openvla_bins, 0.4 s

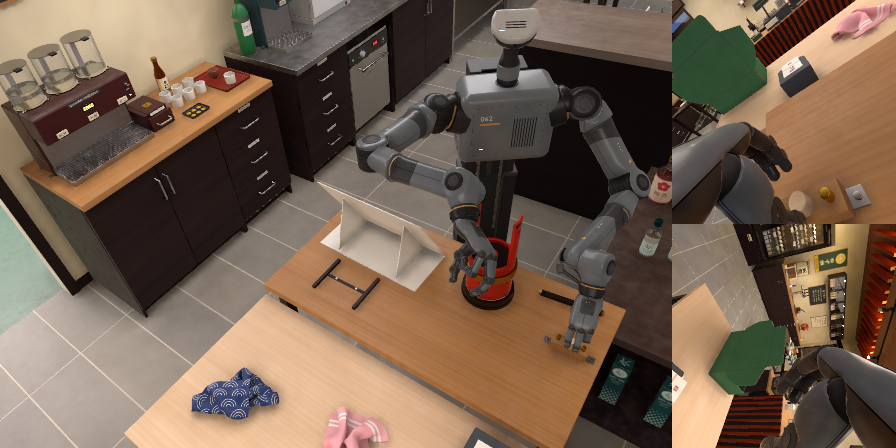R 284 130 1132, -36 92 16, 58 35 -73, 48, tips 17 14 123, 26 79 124, 6 79 124, -13 41 67. L 661 314 1442, 11 74 67, 41 -65 64, 44, tips 17 -16 124, 26 -77 125, 6 -77 125, -13 -40 66. Base. Camera 1361, -12 -72 -68

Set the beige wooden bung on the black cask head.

128 128 128 128 128 128 129 128 128 128 128 128 128 128 128 128 128 128 128 131 139 141 128 128 128 118 128 128 128 128 128 128 128 128 128 128 128 128 128 128 128
